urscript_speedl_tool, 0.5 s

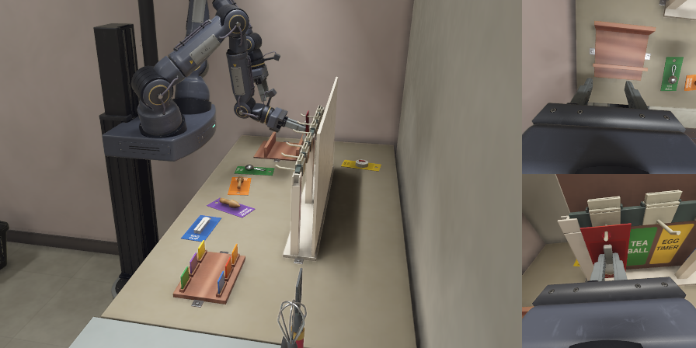R 148 536 1648, 93 30 -21, -21 0 -98, 13. L 16 495 1949, 25 97 -6, -21 0 -98, 59. Base. Camera 717, 0 40 92, 100 0 0

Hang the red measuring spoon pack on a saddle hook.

speedl(in_tool([-0.001, 0.000, 0.008, 0.00, 0.00, 0.01]), a=5) # right
rq_move(178) # right
speedl(in_tool([0.000, 0.000, 0.000, 0.00, 0.00, 0.00]), a=5) # left
rq_move(117) # left
set_base([0.000, 0.000, 0.000])
